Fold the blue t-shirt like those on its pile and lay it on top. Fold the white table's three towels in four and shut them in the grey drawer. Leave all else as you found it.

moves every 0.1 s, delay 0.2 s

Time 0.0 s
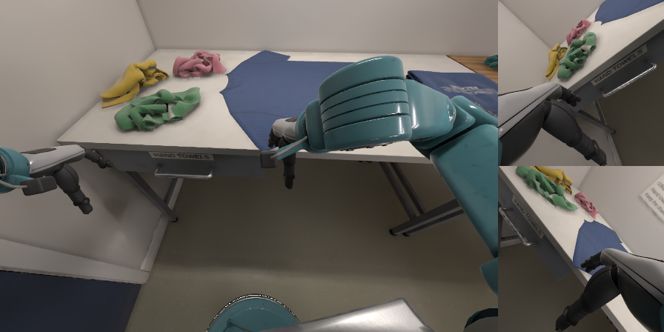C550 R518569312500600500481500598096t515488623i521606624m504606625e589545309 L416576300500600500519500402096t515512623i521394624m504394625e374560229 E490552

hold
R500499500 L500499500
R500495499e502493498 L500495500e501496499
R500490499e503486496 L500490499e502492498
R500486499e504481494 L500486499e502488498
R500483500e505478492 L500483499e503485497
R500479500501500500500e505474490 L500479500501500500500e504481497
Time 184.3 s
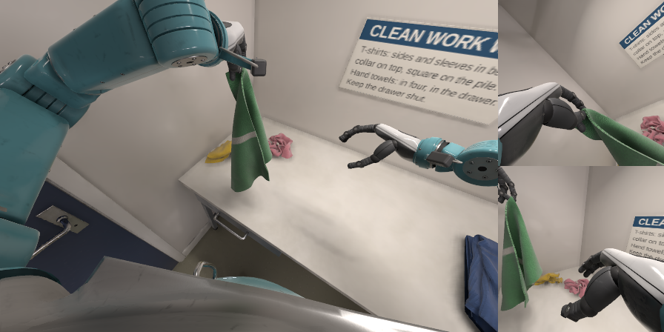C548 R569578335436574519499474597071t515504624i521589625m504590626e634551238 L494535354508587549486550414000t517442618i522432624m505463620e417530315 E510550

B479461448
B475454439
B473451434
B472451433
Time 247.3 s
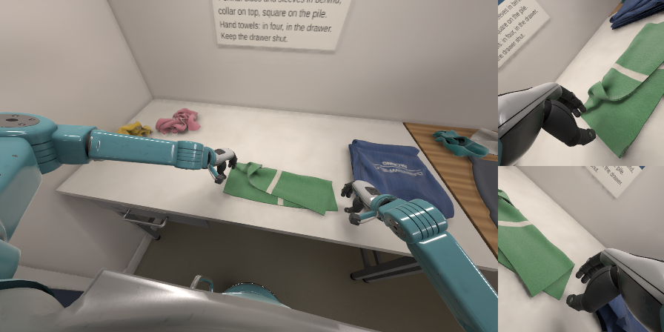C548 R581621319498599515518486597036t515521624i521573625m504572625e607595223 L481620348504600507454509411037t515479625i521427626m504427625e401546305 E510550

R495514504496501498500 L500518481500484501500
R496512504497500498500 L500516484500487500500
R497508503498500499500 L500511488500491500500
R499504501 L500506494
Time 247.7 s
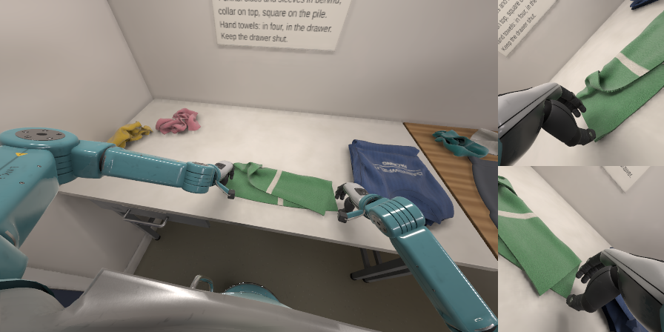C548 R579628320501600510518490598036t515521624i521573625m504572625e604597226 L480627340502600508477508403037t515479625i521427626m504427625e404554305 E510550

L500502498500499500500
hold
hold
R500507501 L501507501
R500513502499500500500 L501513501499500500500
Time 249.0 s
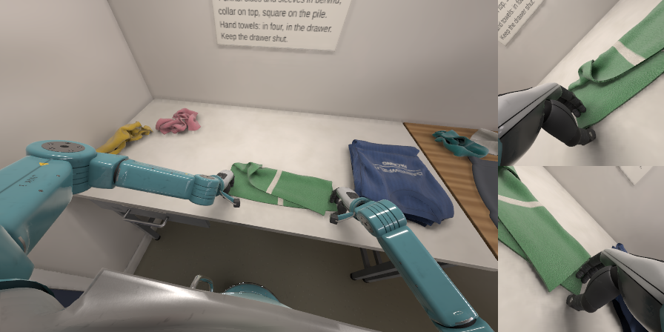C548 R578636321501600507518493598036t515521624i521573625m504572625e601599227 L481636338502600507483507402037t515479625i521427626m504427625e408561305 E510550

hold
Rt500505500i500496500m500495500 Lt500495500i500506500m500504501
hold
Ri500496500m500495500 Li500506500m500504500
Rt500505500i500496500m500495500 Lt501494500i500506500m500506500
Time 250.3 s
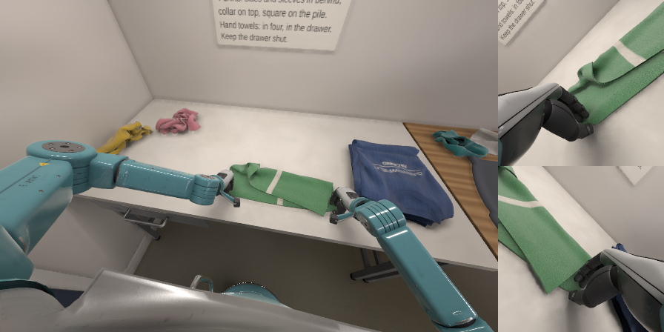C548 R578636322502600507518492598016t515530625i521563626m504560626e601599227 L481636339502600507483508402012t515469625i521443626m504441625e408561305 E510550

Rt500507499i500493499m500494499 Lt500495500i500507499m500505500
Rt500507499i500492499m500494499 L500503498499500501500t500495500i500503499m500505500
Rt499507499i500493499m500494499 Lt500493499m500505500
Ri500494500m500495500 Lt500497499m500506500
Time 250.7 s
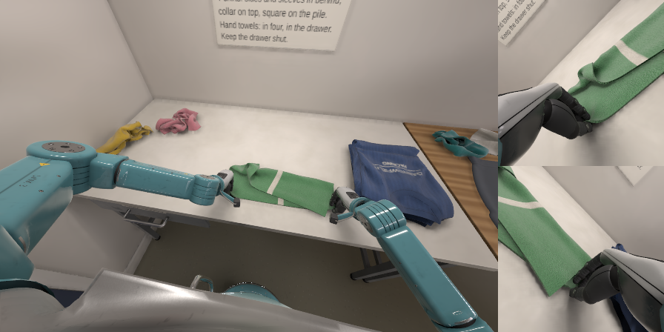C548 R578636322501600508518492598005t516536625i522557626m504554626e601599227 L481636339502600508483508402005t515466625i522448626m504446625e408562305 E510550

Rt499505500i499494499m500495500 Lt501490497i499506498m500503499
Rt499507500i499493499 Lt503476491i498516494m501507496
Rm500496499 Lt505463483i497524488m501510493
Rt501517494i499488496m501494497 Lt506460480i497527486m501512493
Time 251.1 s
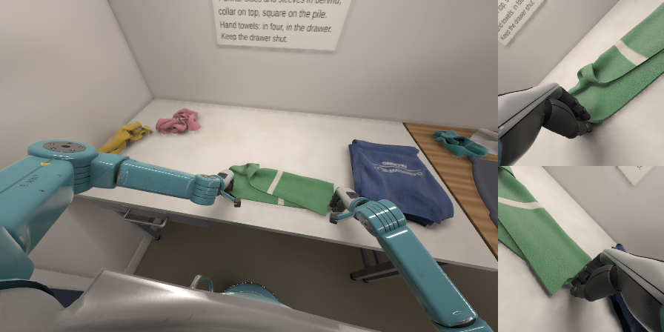C548 R578636322501600508518492598000t516539625i521553626m504550626e601599227 L481636339501600507483508402003t515466625i521448626m504449626e408561305 E510550

Rt503530486i498480491m501488494
Rt505542478i496475486m501484491
hold
hold
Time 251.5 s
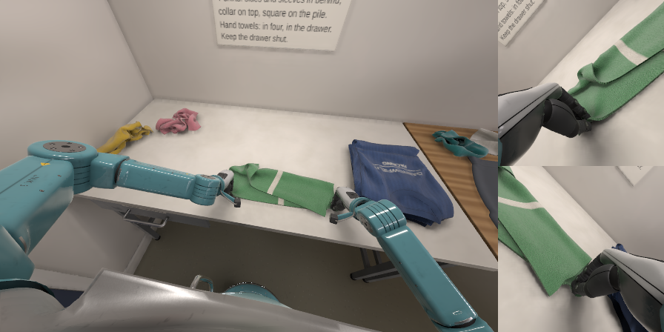C548 R578636322501600507518493598000t513544625i521548625m505546625e601599227 L481636339501600507483507402000t514463625i521449626m505451625e408562305 E510550

hold
Lt506461480
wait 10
R501497499 L499496500500500500500
R501491499t505525488i497487494m500498497 L500488501e498491503
R501483499501500500500t502495499i499508500m499518502 L501477503501500500500e497486504
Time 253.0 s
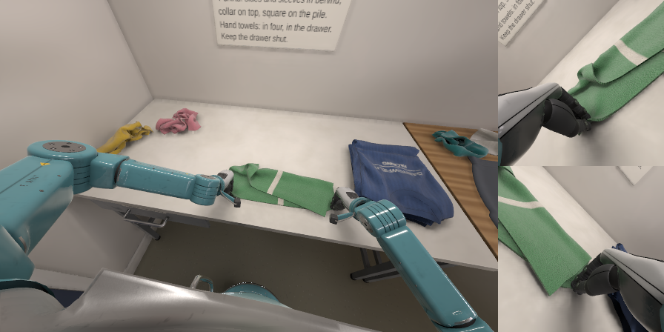C548 R578636322501600507518493598000t514546624i522547625m505545625e601599227 L481636339501600507483507402000t514463625i522449626m505451625e408561305 E510550

R502477498t501471501i500531502m499536503 L502468504502500500500e496484504
R502475498501500501500t501463501i498533500m500534502e510493503 L502465503503500500500e496483503
R502476498502499502500i499527500m500522499 L503465503503500500500e497482504
R503477498503499504500t500483499i499514499m500510498 L504465504503500500500
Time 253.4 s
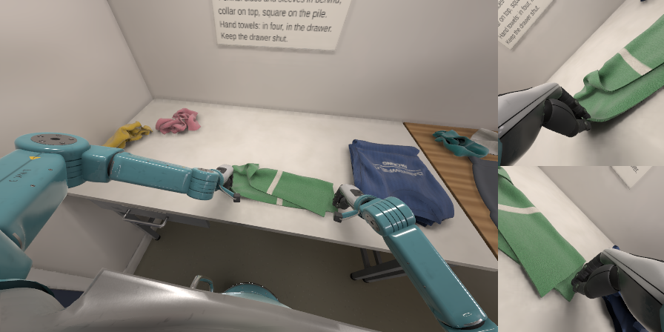C548 R579629321501600508518492598001t515542624i522556626m504560626e603598227 L481627339502600509483509402000t514462625i522449626m505451624e407556306 E510550

R503479498503499507500 L505465503504500499500
R504479498504499509500 L506466502504500499500
R504479497505499509500 L506465502504500499500
R505480497505498509500 L507466502504500499500
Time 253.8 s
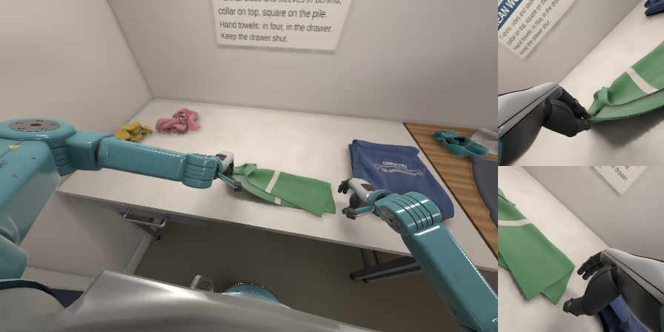C548 R580620320495599512517489598058t515510625i521584626m504583626e607595227 L483612341502599514483514403000t514461624i522449626m505451624e406550307 E510550

R504481498504498509500 L508466503505500499500e505483505
R504482498504499509500 L508466503505500500500
R504482498504499509500 L508466502505500500500i496527486
R503483498504498509500 L507466502505500499500
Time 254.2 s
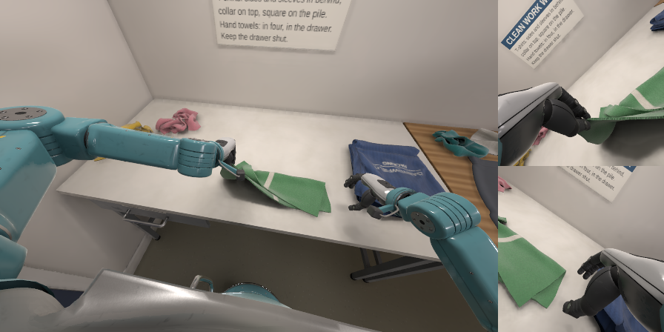C548 R581611319482597518517485597060t515509624i521584626m504584625e611591222 L486597342504598520483521404000t513461624i522449626m505451624e407544309 E510550

R503483499505498509500 L507465502504500499500
R503484499505499509500 L506465503504500499500m500511494e505481503
R502485499504499510500 L505466503504500499500
R500486500503498511500 L504466503504500500500
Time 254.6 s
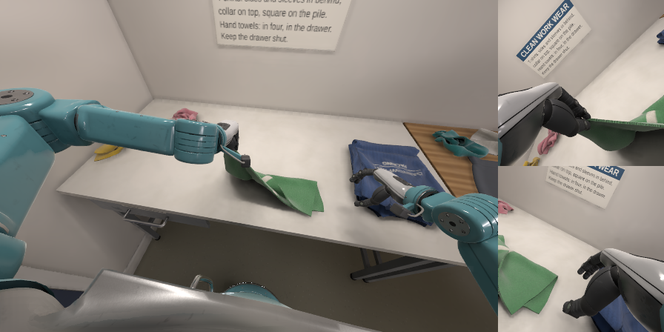C548 R582603319469592523517481597060t515509624i521584626m504584625e614589219 L489582343505596527483527405000t513461624i522449626m505451624e409538311 E510550

R499486501503497512500 L504465503503500500500
R497487502502497512500 L504465503503500499500m498510494
R494488503502498512500 L503465503503500499500e503481499
R491488504502498512500 L503465503503500500500e502480499
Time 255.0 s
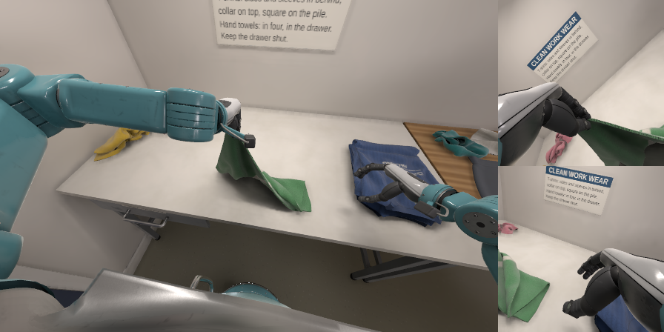C548 R581596319454585527517479596060t515509624i521584626m504584625e615587216 L491567345506594532484533407000t514461624i522449626m507452624e410530311 E510550

R490489504503497512500 L503465503503500500500e504482499
R488489505503497512500 L503465503503500499500e503482499
R486490506502498512500 L502465503503500499500m500511494
R485491506502498512500 L502464503503500499500t507463480
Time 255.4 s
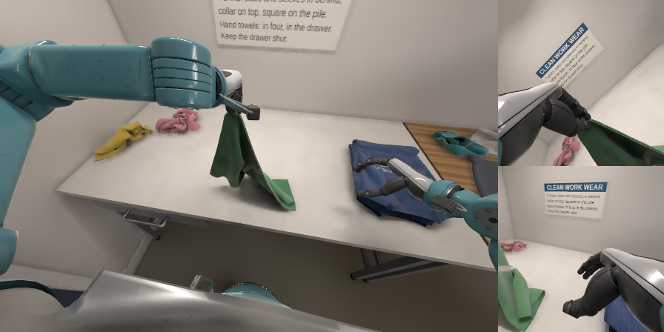C548 R578591320439574527517479596060t515509624i521584626m504584625e615588217 L492552346506593536484537408000t513461624i522450626m505452624e412523311 E510550

R485491506502497512500 L502465503503500499500
R487493505502498510500 L501472502503500500500
R490495504502499507500 L501481501
L500489501
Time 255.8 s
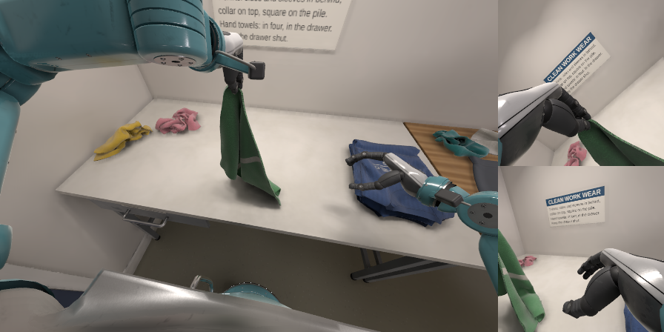C548 R571586323426561526517480596060t515509624i521584626m504584625e612591220 L493537347508591540484541410000t513461624i522450626m505452624e413516310 E510550

R498499501
hold
R500500500
hold
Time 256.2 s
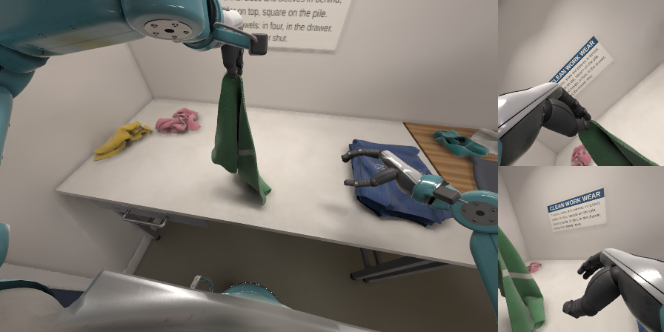C548 R568584324422556527518479596060t515509624i521584626m504584625e610593222 L493532348507591542484542411000t513461624i522450626m505452624e414513309 E510550

hold
hold
R500499500 L500499500
R500495500e503491499 L500494499e502503502
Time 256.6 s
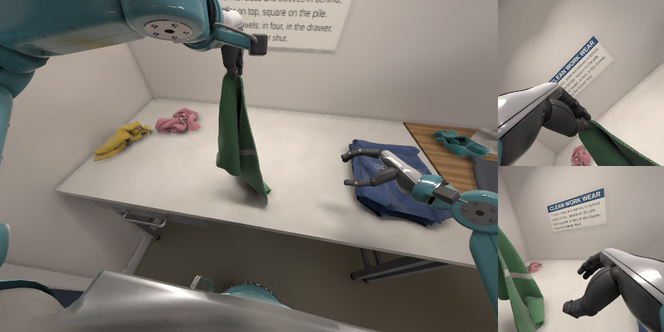C548 R568584324422556527518479596060t515509624i521584626m504584625e610593222 L493532348507591542484542411000t513461624i522450626m505452624e413513309 E510550

R500487500e505482498 L500487499e505504504
R500480499e505475498 L500480499e506501504
R500476499e506472499 L500475499501500500500e507497502
R500473500e506472500 L500472500e507493501
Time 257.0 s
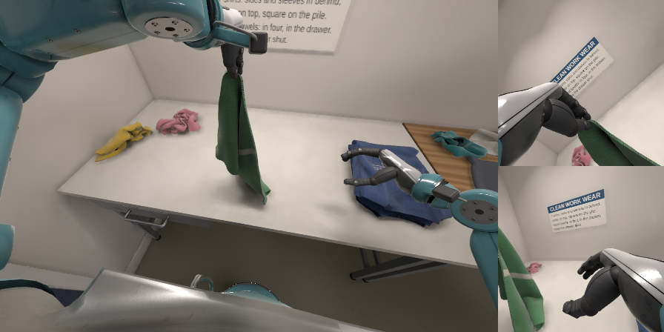C548 R568584324422556527518479596060t515509624i521584626m504584625e611592222 L493531348507591542484542411000t513461624i522450626m505451624e414517311 E510550

R500476500e504474500 L500476500e506491500
R500479500e502476499 L500479500e505490500
R500480500e502476499 L500480500e504490499
R500480500e502476499 L500480500e504489499
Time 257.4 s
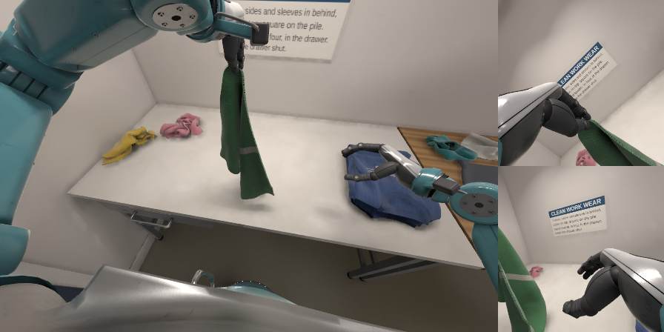C548 R568583327422556527518479596060t515509624i521584626m504584625e614588224 L494530350507590542484543411000t513461624i522450626m505452624e418522314 E510550

R500479500e502476499 L500480500e505489499
R500478500e502476500 L500478501e506489499
R500479500e502476499 L500479501e506490500
R500481500e501477499 L501481500e506491500
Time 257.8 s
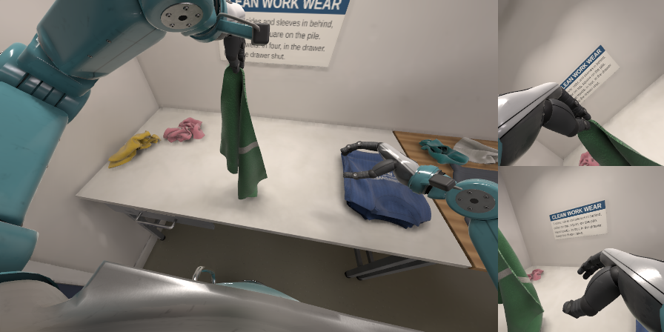C548 R569583329422556527518479596060t515509624i521584626m504584625e615588226 L494530353507590542484543411000t513461624i522450626m505452624e420528316 E510550

R500481500e502477499 L501481500e507492500
R500484500e502477499 L500483501e507495500
R501489500e501481498 L500490501e507500499
Re500489498 Le506506500
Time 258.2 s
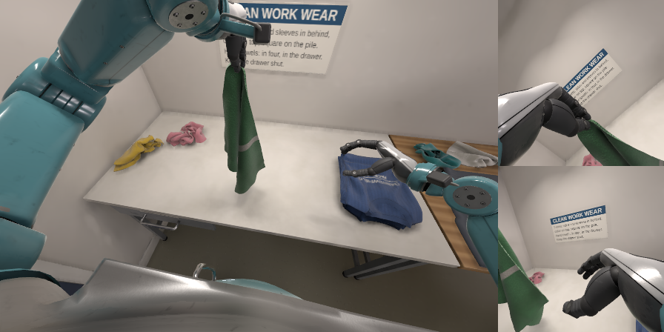C548 R569583331422556527518479596060t515509624i521584626m504584625e616587228 L494530355507590542484543411000t513461624i522450626m505452624e423533317 E510550

R500500500
hold
hold
R500499500
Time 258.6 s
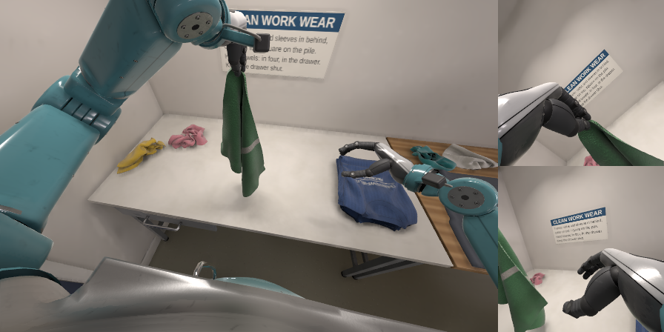C548 R569586332422556527518479596060t515509624i521584626m504584625e617587228 L494533356507590542484543411000t513461624i522450626m505452624e425539318 E510550

hold
L500499500499500500500
hold
hold
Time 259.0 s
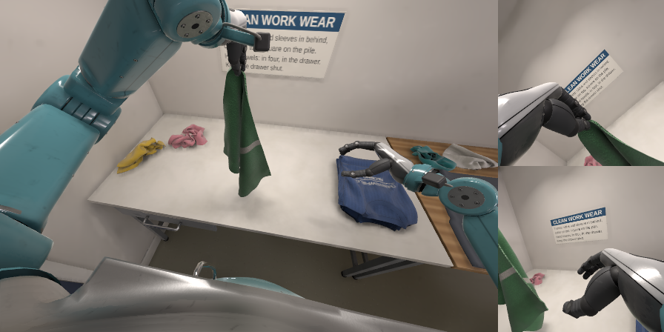C548 R569585332422556527518479596060t515509624i521584626m504584625e617587228 L495533356507590542484543411000t513461624i522450626m505452624e425539318 E510550

hold
hold
hold
hold
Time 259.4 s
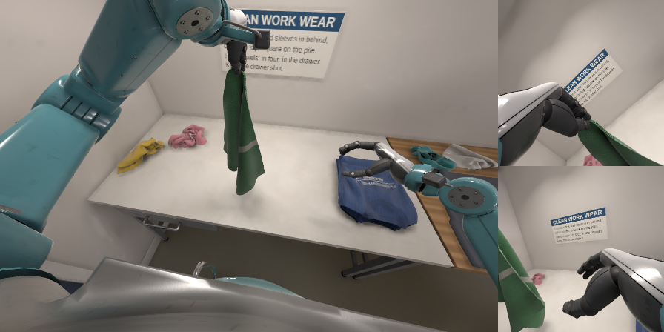C548 R569585332422556527518479596060t515509624i521584626m504584625e617587228 L495532356507591541484542411000t513461624i522450626m505452624e425538318 E510550

hold
hold
hold
hold
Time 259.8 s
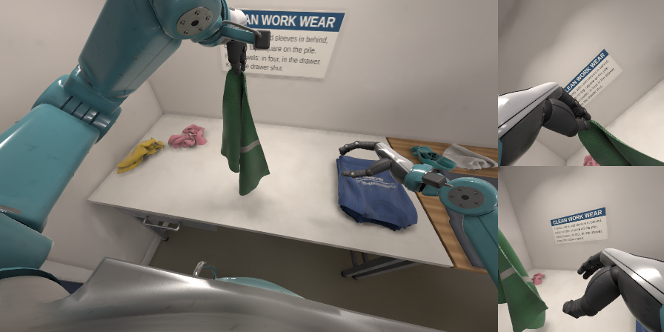C548 R569585332422556527518479596060t515509624i521584626m504584625e617587228 L495532356507591541484542411000t513461624i522450626m505452624e425538318 E510550

hold
hold
hold
hold
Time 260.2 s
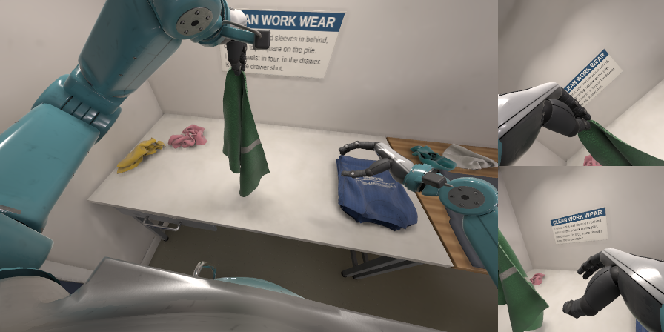C548 R569585332422556527518479596060t515509624i521584626m504584625e617587228 L495532356507591541484542411000t513461624i522450626m505452624e425538318 E510550

hold
hold
hold
hold
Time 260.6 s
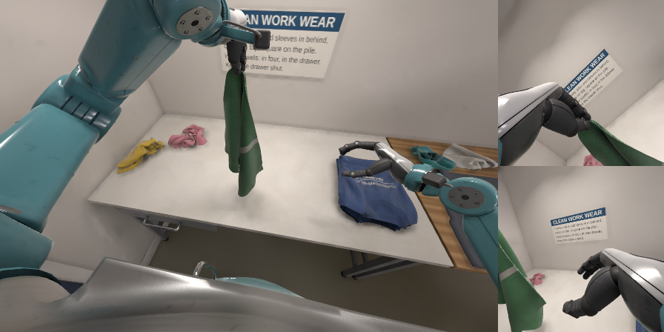C548 R569585332422556527518479596060t515509624i521584626m504584625e617587228 L495532356507591541484542411000t513461624i522450626m505452624e425538318 E510550

hold
hold
hold
hold
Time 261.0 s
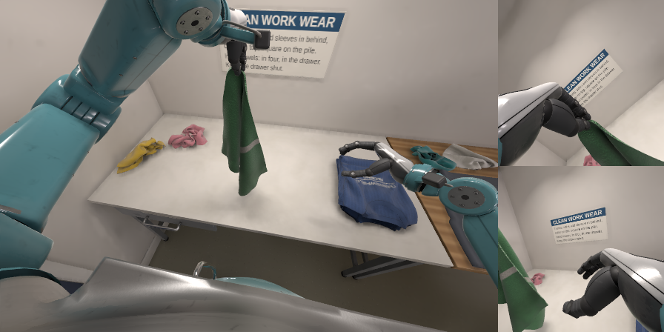C548 R569585332422556527518479596060t515509624i521584626m504584625e617587228 L495532356507591541484542411000t513461624i522450626m505452624e425538318 E510550

hold
hold
hold
hold
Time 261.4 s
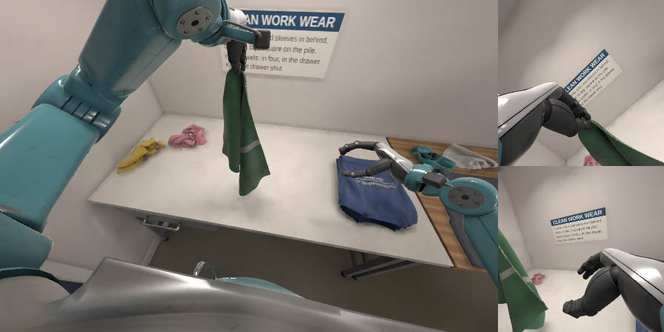C548 R569585332422556527518479596060t515509624i521584626m504584625e617587228 L495532356507591541484542411000t513461624i522450626m505452624e425538318 E510550

hold
hold
hold
hold
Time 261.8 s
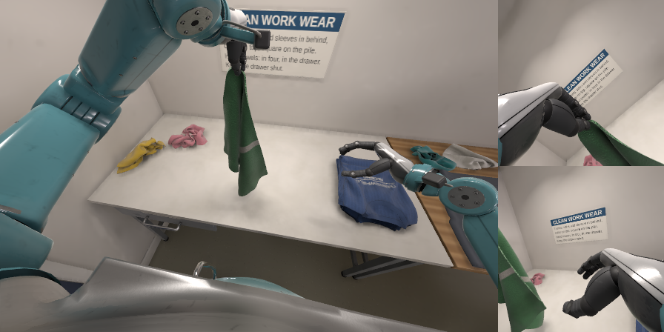C548 R569585332422556527518479596060t515509624i521584626m504584625e617587228 L495532356507591541484542411000t513461624i522450626m505452624e425538318 E510550

hold
hold
hold
hold
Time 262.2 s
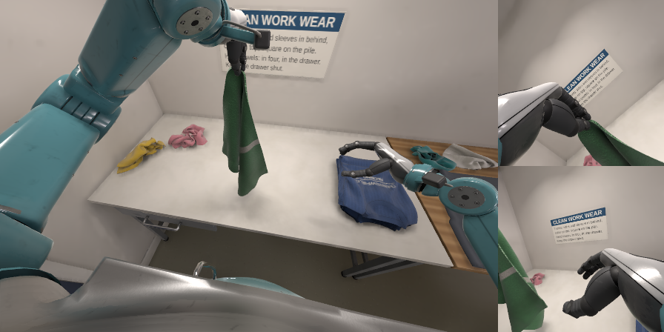C548 R569585332422556527518479596060t515509624i521584626m504584625e617587228 L495532356507591541484542411000t513461624i522450626m505452624e425538318 E510550

hold
hold
hold
hold
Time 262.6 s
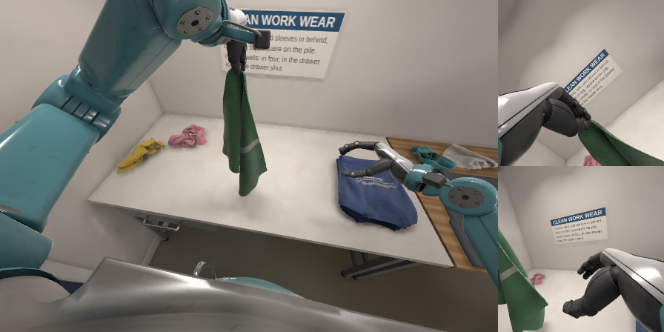C548 R569585332422556527518479596060t515509624i521584626m504584625e617587228 L495532356507591541484542411000t513461624i522450626m505452624e425538318 E510550

hold
hold
hold
hold
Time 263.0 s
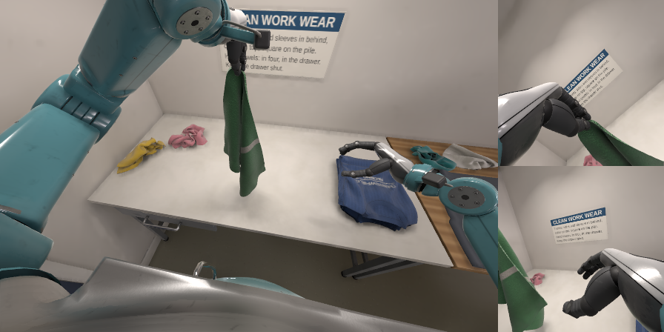C548 R569585332422556527518479596060t515509624i521584626m504584625e617587228 L495532356507591541484542411000t513461624i522450626m505452624e425538318 E510550

hold
hold
hold
hold
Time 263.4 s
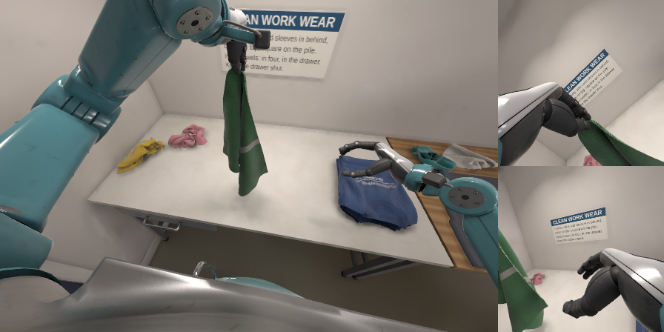C548 R569585332422556527518479596060t515509624i521584626m504584625e617587228 L495532356507591541484542411000t513461624i522450626m505452624e425538318 E510550

hold
hold
hold
hold
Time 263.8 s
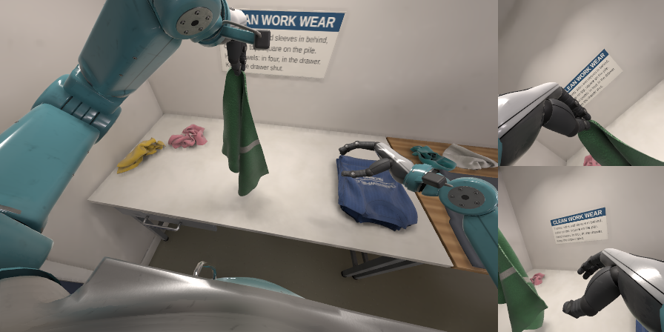C548 R569585332422556527518479596060t515509624i521584626m504584625e617587228 L495532356507591541484542411000t513461624i522450626m505452624e425538318 E510550

hold
R499501501
R495505503500500502500
R491511506499501504500
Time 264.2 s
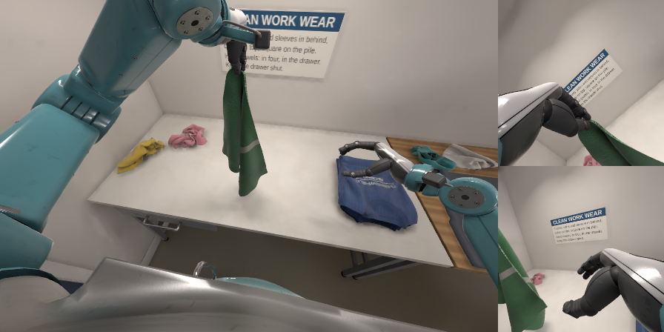C548 R569585332422556527518479596060t515509624i521584626m504584625e617587228 L495532356507591541484542411000t513461624i522450626m505452624e425538318 E510550

R485518510499502506500
R481524512499502508500
R479526513499502509500
R479526514499503509500
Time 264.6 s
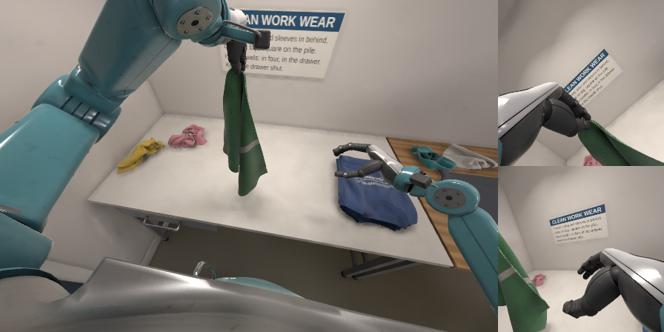C548 R565590334419552527520481596060t515509624i521584626m504584625e613590229 L495532356507591541484542411000t513461624i522450626m505452624e425538318 E510550

R478526514499503508500
R478526514499503508500
R479526514499503508500
R479526514499503509500
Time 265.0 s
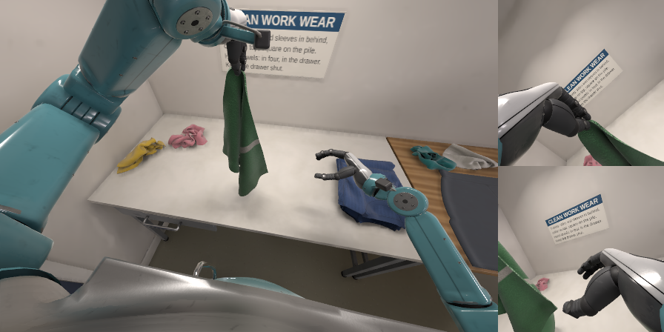C548 R556600340414542529525486596060t515509624i521584626m504584625e603598232 L495532356507591541484542411000t513461624i522450626m505452624e425538318 E510550

R479526513499503509500
R478526513499503508500
R478526514499503508500
R478526514499503508500
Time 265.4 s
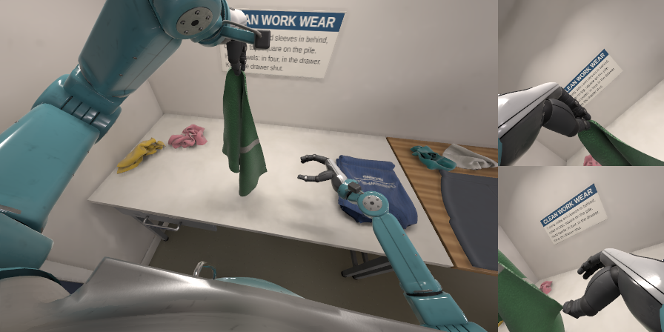C548 R547611346410531532531491595060t515509624i521584626m504584625e592603236 L495532356507591541484542411000t513461624i522450626m505452624e425538318 E510550

R479526514499503508500
R480526513499502508500
R483521511499502507500
R488515508499502505500
